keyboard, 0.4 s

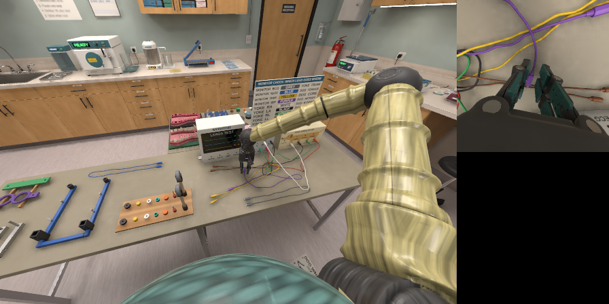R 97 671 598, 0 100 2, -99 0 12, 21. Base. Head -16 42. Camera 1515, 0 67 74, 100 0 0

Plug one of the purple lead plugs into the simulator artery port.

> f22 w1
